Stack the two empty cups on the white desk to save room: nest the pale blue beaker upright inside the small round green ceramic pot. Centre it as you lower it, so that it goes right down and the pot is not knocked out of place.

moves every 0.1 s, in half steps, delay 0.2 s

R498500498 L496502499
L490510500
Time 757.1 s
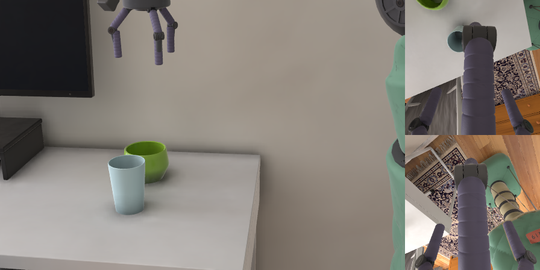C519 R607552502500600500599500485102e639440443 L471547498500600500599500485102e498441433

L486520500
L474542500
R498502498 L460566501
L449590500
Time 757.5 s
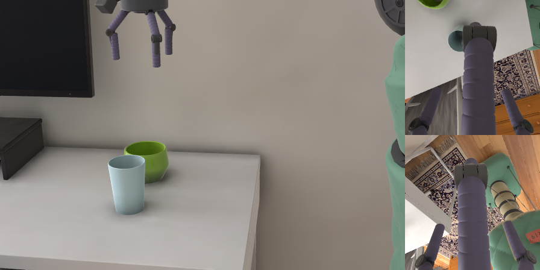C519 R606552502500600500599500485102e639440443 L470548498500600500599500485102e497441433

L443612501
L449622500
L457630499
L467622499
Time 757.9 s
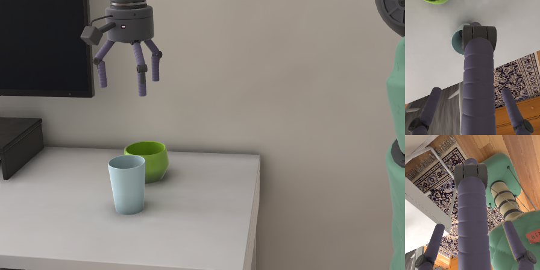C519 R606552502500600500599500485102e639440443 L462563498500600500599500485102e492449438

L478610500
L486586500
L492564501
L496540501
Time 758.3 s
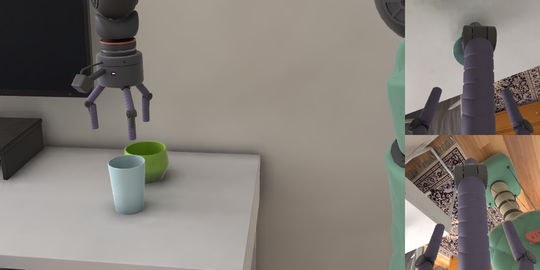C519 R607552502500600500599500485102e639440443 L458583498500600500599500485102e486463444

hold
hold
hold
hold
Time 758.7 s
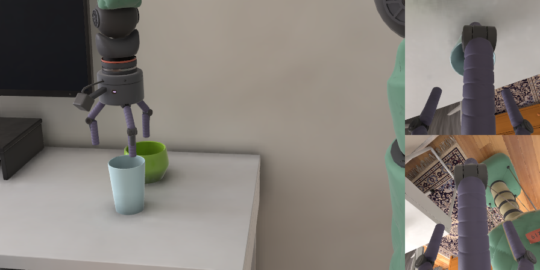C519 R607552502500600500599500485102e639440443 L457589498500600500599500485102e484468447

hold
L494504501
L492504501
hold
L492504499
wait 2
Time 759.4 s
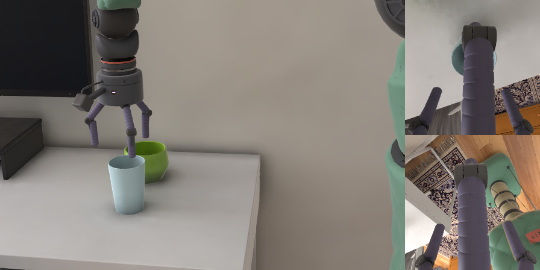C519 R607552502500600500599500485102e639440443 L457589498500600500599500485102e484469447

hold
L498516500
L500532500500500498500
L500552500
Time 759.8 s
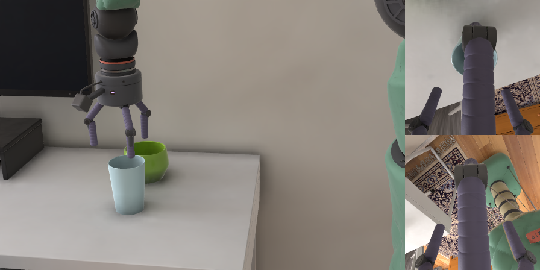C519 R607552502500600500599500485102e639440443 L457589498500600500599500485102e484469447

L500562500
L498560500
L496548501
hold
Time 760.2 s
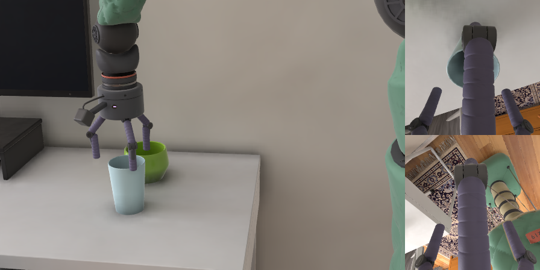C519 R606552502500600500599500485102e639440443 L457597498501600500599499485102e482473448

L496514501
hold
L498504500500500500461
hold
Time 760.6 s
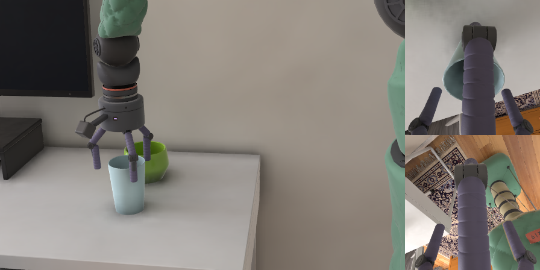C519 R607552502500600500599500485102e639440443 L457601498500600500599500485102e482477450

hold
hold
hold
hold
hold
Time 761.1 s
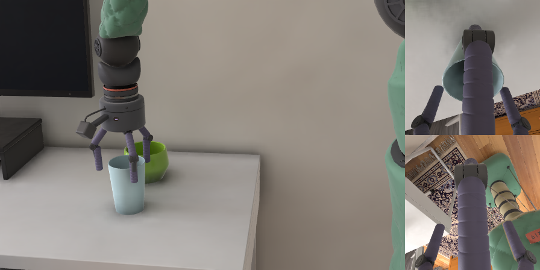C519 R607552502500600500599500485102e639440443 L458601498500600500599500485090e482477450

hold
hold
hold
L496504499500500500505
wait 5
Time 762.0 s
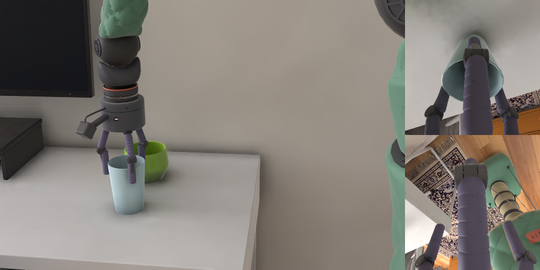C519 R607552502500600500599500485102e639440443 L458601498500600500599500485068e482477450

L496504501
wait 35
L496490501
L496472501
L494438503
L495412509
L498398523
L501404542
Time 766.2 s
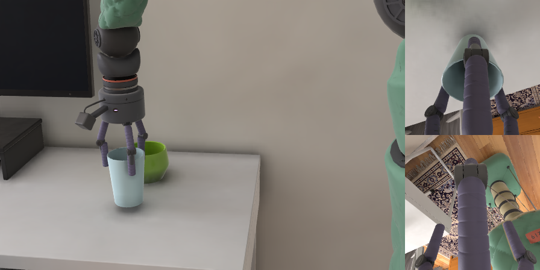C519 R606552502500600500599500485102e639440443 L457595499500600500599500485068e482474449

L505428570
L509456594
L511484616
L513502626
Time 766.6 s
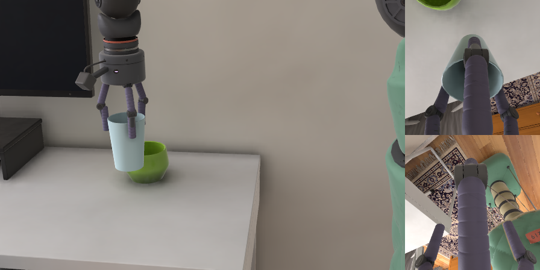C519 R607552501500600500599500485102e639440443 L458580506500600500599500485068e486466448

L512510622
L510512608
L505508582
L503506558
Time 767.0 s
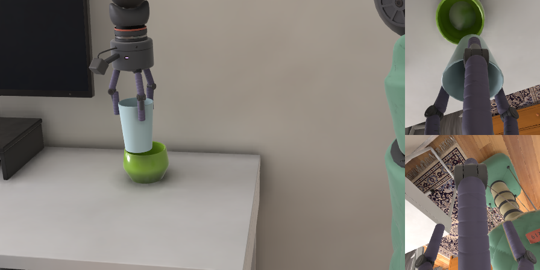C519 R606552502500600500599500485102e639440443 L461579526501600499599499485068e489476458

L501504532
hold
hold
hold
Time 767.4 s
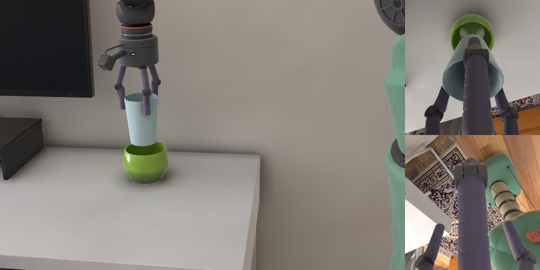C519 R607552502500600500599500485102e639440443 L462580535500600500599500485068e492485465

L496514503
L496526503
L496548503502500498500
L494564503
L494578503
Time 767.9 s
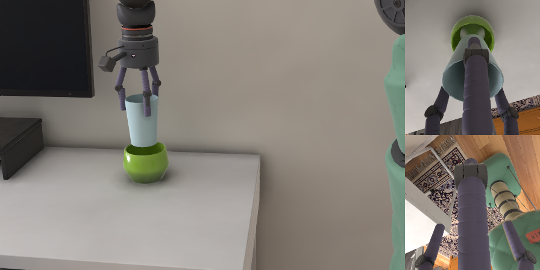C519 R607552501500600500599500485102e639440443 L462582536500600500599500485068e492486465

L496580503
L496570503
L496556503
L494540503
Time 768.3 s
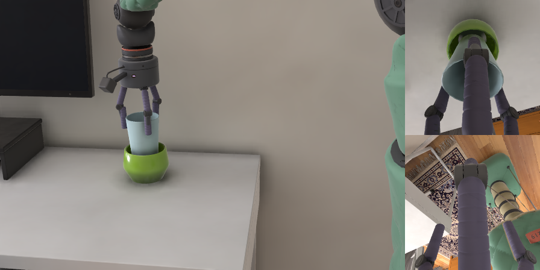C519 R606552502500600500599500485102e639440443 L462593536501600501599499485068e492494467

L494528503
L494518503
hold
hold
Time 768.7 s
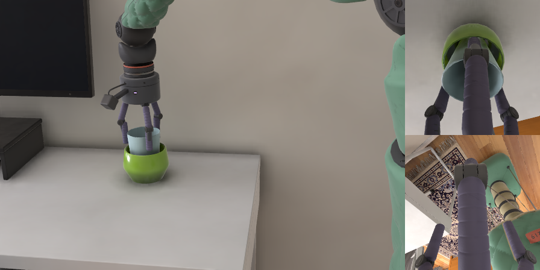C519 R607552502500600500599500485102e639440443 L462600536501600501599499485068e492500468

R496502501
hold
hold
L494504503
hold
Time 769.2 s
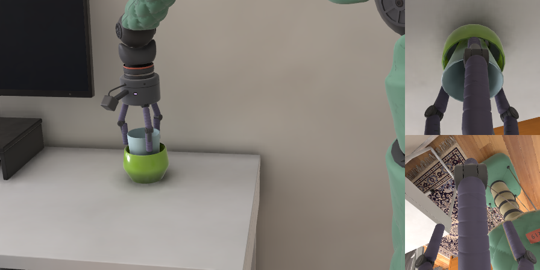C519 R606552502500600500599500485102e639440443 L462600536501600501599499485068e492501468

hold
L496504501
hold
L496504501500500500534
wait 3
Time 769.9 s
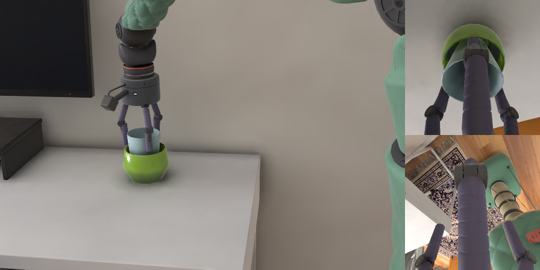C519 R606552502500600500599500485102e639440443 L462600536501600501599499485068e492500468

hold
hold
hold
hold
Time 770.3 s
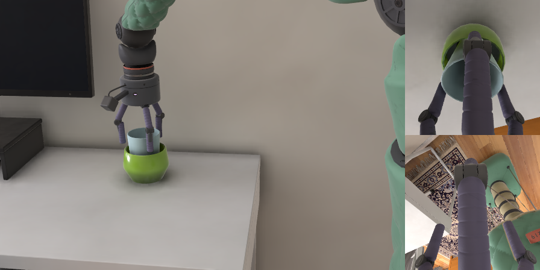C519 R606552502500600500599500485102e639440443 L462601536501600501599499485091e492500468

L494500503
L496492503
L496478503
L496454501
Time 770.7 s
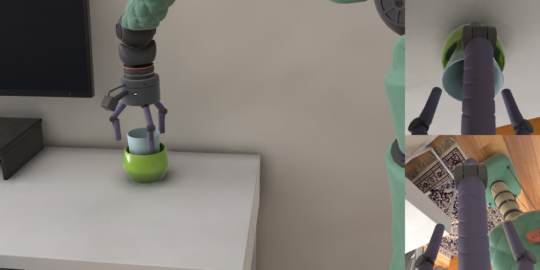C519 R607552502500600500599500485102e639440443 L462600536501600501599499485102e492500468

L496428501
L496404501
L496394501
L496400501
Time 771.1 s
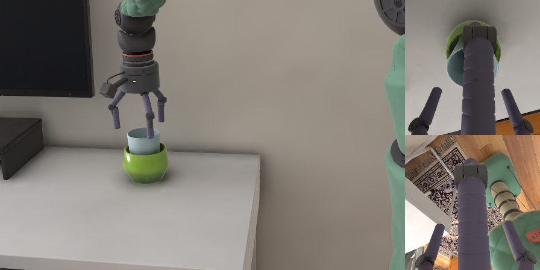C519 R606552502500600500599500485102e639440443 L462592536501600501599499485102e492494467

L496414501
L496438503
L496460503
L496480503
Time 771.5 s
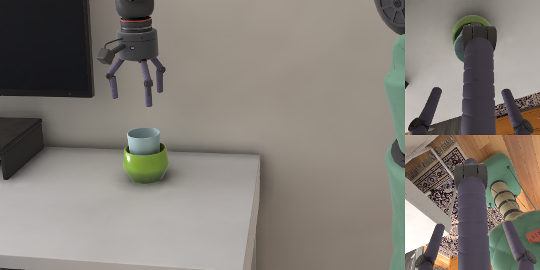C519 R607552502500600500599500485102e639440443 L462575536501600501599499485102e492483464

hold
hold
L496502501
hold
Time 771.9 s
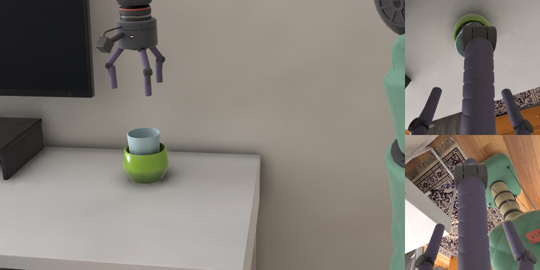C519 R606552502500600500599500485102e639440443 L462571536501600501599499485102e493480463

hold
hold
hold
hold
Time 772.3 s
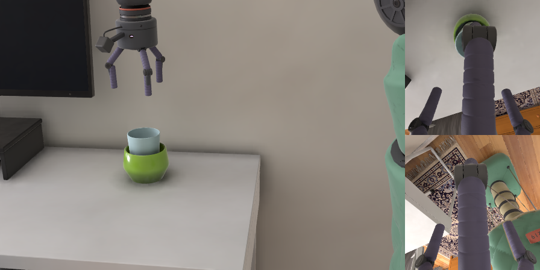C519 R607552502500600500599500485102e639440443 L462571536501600501599499485102e493480463

hold
hold
hold
hold
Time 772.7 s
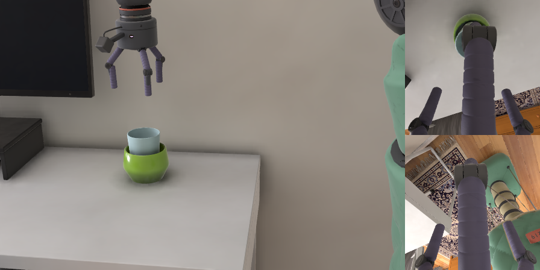C519 R607552502500600500599500485102e639440443 L462571536501600501599499485102e493480463

done
